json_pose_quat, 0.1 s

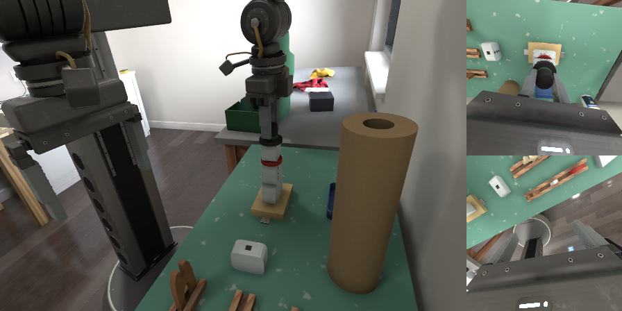R 416 -258 251, 0 0 -100, 0 -100 0, 110. L 478 75 200, -1 0 -100, -8 100 0, 30. Base. Camera 727 -376 422, -55 69 -48, 81 57 -10
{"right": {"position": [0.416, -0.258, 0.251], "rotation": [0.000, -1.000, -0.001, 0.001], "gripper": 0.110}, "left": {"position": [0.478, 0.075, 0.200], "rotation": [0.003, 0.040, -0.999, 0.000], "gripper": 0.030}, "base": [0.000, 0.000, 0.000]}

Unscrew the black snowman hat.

{"right": {"position": [0.416, -0.258, 0.252], "rotation": [0.000, -1.000, 0.000, 0.000]}, "left": {"position": [0.478, 0.075, 0.201], "rotation": [-0.002, 0.293, -0.956, 0.001], "gripper": 0.000}}
